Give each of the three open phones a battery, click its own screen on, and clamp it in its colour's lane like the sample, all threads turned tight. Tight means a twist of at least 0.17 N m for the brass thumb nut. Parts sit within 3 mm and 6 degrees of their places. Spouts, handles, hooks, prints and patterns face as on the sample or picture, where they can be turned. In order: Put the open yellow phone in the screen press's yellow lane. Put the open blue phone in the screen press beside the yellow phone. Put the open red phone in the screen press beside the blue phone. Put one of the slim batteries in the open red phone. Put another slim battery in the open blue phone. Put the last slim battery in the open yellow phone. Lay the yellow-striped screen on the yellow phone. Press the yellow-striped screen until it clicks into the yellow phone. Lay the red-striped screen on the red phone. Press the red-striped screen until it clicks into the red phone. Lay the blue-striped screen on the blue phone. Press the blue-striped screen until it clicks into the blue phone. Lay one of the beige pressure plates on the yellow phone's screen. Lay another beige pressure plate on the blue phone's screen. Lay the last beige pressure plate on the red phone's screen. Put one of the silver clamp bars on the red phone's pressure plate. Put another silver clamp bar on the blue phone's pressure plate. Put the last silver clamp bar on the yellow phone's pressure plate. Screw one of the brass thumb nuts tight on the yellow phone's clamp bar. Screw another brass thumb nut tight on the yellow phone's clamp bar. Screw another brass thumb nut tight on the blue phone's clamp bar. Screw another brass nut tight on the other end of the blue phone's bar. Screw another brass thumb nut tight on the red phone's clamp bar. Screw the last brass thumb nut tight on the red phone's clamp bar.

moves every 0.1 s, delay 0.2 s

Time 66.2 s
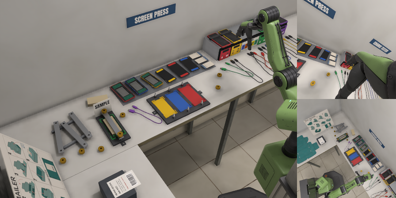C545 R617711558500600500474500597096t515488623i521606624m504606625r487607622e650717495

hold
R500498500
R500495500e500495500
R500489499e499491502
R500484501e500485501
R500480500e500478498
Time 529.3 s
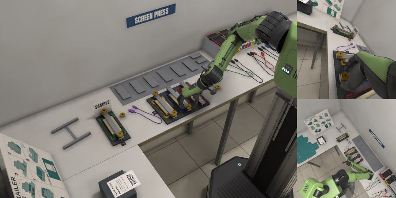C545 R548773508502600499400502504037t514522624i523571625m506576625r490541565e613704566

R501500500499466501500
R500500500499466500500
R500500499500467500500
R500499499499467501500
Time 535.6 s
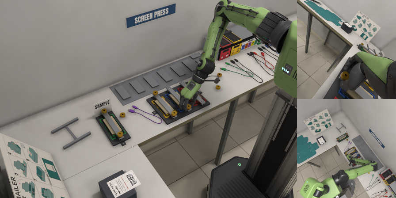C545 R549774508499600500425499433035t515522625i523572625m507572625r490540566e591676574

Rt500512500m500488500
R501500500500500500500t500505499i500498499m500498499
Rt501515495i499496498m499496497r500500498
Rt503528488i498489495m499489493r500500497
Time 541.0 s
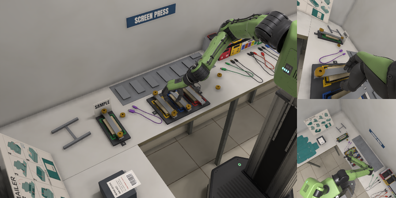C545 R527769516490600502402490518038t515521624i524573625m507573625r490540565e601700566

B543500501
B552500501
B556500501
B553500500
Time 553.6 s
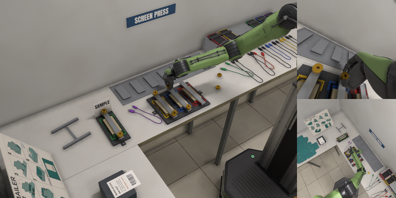C545 R526772546500600500473500596020t514528624i523563625m506561626r490543556e603716547

Rt501511497i499494498
Rm500495498
hold
hold
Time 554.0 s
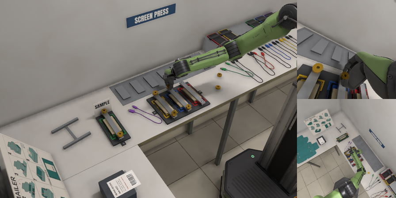C545 R526772545500600500473500596020t515528624i523563625m506561625r490543556e603716547

R500498500
R500494500
R500494500
hold
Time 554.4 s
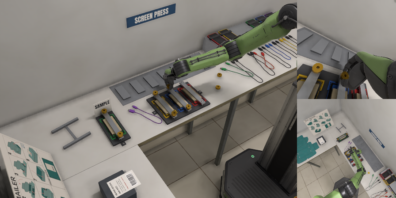C545 R526772545500600500473500596019t515528624i523563625m507561625r490543556e603716547

hold
hold
hold
R501502501
R501503502
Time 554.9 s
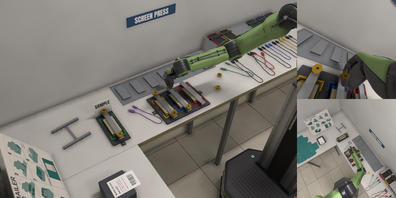C545 R526770546500600501473499596019t515528624i523563625m507561625r490543556e603716547

R501504501500501501500
R501504500
R501503500500500501500
R500502500
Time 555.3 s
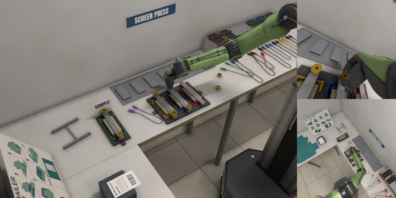C545 R526771546500600500473499596019t515528624i523563625m507561625r490543556e603716548

R500501500500500500500
hold
hold
hold
hold
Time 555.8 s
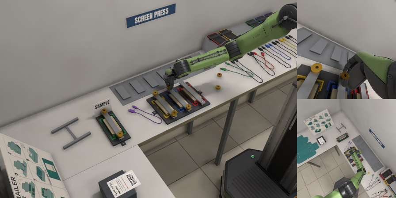C545 R526772546499600500473500596019t515528624i523563625m507561625r490543556e604717548

R500500500499507500500
R500500500499515500500t500509498i500496499m500496499
R500501500499518500500t500503500i500499500m500499500
R501501499499516500500t500499500i500501500m500501500
R501501499500509500500t501498500i500503500m500502500
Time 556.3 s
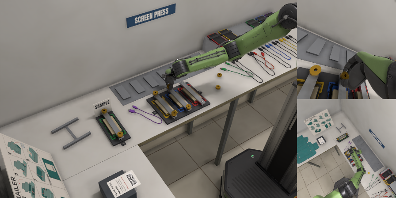C545 R526772546499600499484501599020t514528624i523563625m507561625r490543556e602716545

R499501500500501499500t501497500i500503500m500503500
R495500502500494500500t501495500i500504500m500504500
R491499503500489501500t501494500i500506500m500509499r500498504
R487499506500487501500r500499505
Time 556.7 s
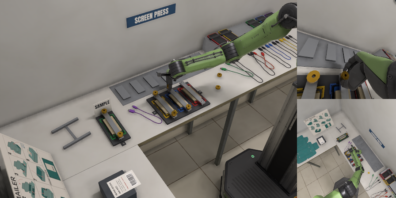C545 R526773546499600498498502600024t514526624i524566625m507564626r490543556e599716542

R485500510501487501500t500498500r500499505
R488499518503489501500t500501500r500499505
R496499524505491500500r500499505
R512499520505496500500r500499504
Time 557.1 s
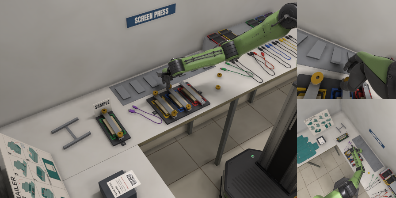C545 R521773549498600499480501598037t515520624i524571625m507572625r490542561e599715545

R525499511505500500500
R526500494502501499500t495500500
R518501479498500500500t495496501
R502501474496499500500t497494501
